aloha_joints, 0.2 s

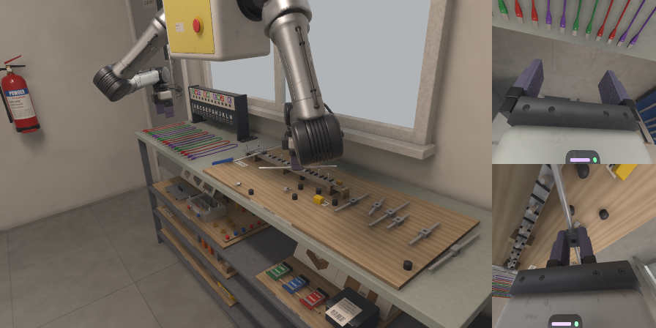R joints -17 34 -44 128 10 -92 96, 166 -168 907, 0 0 -100, -68 -73 0, 19. L joints -51 17 54 118 48 -91 -33, 39 569 991, 0 0 -100, 0 -100 0, 94. Torso joints 558. Base. Camera -559 -888 1337, 54 75 -38, 80 -60 -6
[-0.891, 0.304, 0.948, 2.051, 0.834, -1.580, -0.582, 1.00, -0.300, 0.593, -0.774, 2.237, 0.176, -1.604, 1.681, 0.20, 0.558, 0.000, 0.000, 0.000]

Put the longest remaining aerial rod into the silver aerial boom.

[-0.891, 0.304, 0.949, 2.052, 0.836, -1.581, -0.582, 1.00, -0.175, 0.490, -0.885, 2.202, 0.165, -1.703, 1.563, 0.00, 0.557, 0.000, 0.000, 0.000]
